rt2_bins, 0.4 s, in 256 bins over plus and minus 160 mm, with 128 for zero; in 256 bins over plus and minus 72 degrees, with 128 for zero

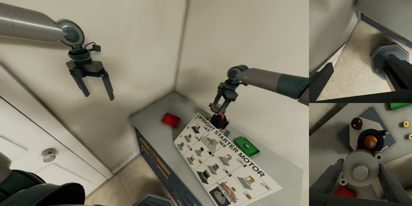R 711 -296 1104, -1 0 -100, -99 -14 1, 78. L 469 371 1290, 0 0 -100, 0 -100 0, 128. Base. Camera 137 18 1608, 72 16 -68, 21 -98 0

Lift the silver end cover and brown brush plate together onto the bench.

0 134 195 113 128 128 128 121 128 129 128 128 128 128 0 128 128 128
